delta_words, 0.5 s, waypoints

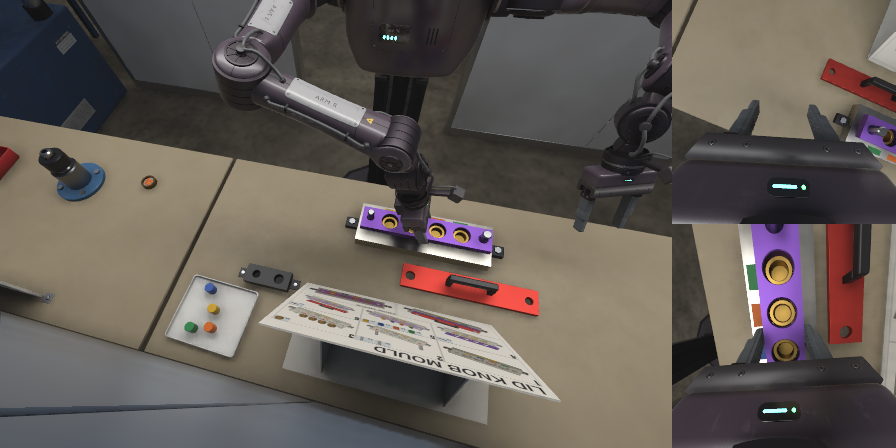R 178 708 362, 33 94 -9, -25 0 -97, 56. L 513 624 321, 4 87 -50, -100 0 -8, 70. Base. Camera 767, -4 88 47, 100 4 0

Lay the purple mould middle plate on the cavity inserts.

R down 10 tipaway 0 close 8 L left 1 tipaway 0 B500500500
